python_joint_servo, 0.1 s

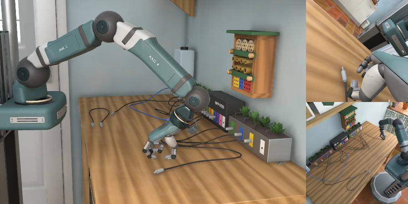R joints 25 55 76 85 165, 496 -210 37, 6 14 -99, -97 23 -3, 12, tips 17 28 107, 18 66 108, 7 43 74. Torso joints 649. Base. Camera 371 -1303 479, 8 97 -22, 100 -8 2
arm.servo_j([0.437, 0.965, 1.326, 1.482, 2.881])
arm.gripper.move(0.012)
arm.move_thumb(0.017, 0.028, 0.107)
arm.move_index(0.018, 0.066, 0.108)
arm.move_middle(0.007, 0.043, 0.074)
torso.move(0.649)
base.move(0.000, 0.000, 0.000)

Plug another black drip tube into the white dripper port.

arm.servo_j([0.431, 0.996, 1.303, 1.494, 2.937])
arm.move_thumb(0.017, 0.027, 0.107)
arm.move_index(0.018, 0.066, 0.107)
